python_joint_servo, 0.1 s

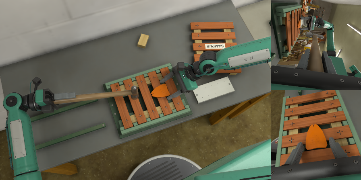R joints 81 58 -118 116 -77 21 -46, 468 -154 57, 10 70 -71, 99 -13 1, 68. L joints 31 32 -25 73 131 -99 4, 563 197 165, -35 -94 2, 2 2 100, 32. Torso joints 720. Base. Camera 198 132 1060, 30 -16 -94, -45 -89 0
right.servo_j([1.412, 1.013, -2.064, 2.025, -1.350, 0.361, -0.807])
right.gripper.move(0.068)
left.servo_j([0.550, 0.553, -0.441, 1.282, 2.283, -1.722, 0.074])
left.gripper.move(0.032)
torso.move(0.720)
base.move(0.000, 0.000, 0.000)

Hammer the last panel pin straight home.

right.servo_j([1.401, 1.015, -2.056, 2.020, -1.332, 0.357, -0.830])
left.servo_j([0.545, 0.546, -0.436, 1.272, 2.300, -1.727, 0.071])
left.gripper.move(0.022)
torso.move(0.721)
